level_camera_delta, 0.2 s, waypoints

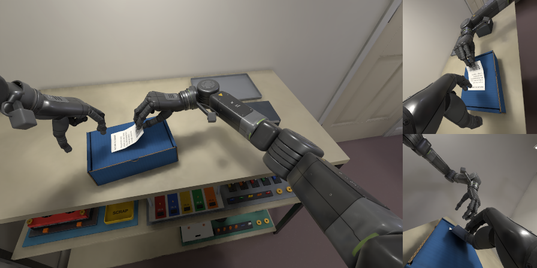R -166 408 414, -71 65 -29, -60 -76 -24, 0, tips 15 42 124, 23 54 125, 6 52 126, -10 43 56, -22 42 51. L -288 379 337, -5 100 -2, -62 -5 -78, 73, tips 15 -3 125, 24 -90 125, 6 -91 125, -10 -40 66, -21 -39 59. Base. Head -13 42. Camera 527, 2 73 68, 100 -2 0

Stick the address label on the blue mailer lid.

R504517501500500500501t500512495i499494498m499492496r500500500l500500500 L521523519491523506495t500500499i500501500m500501500r499500500l500500501 B500500500
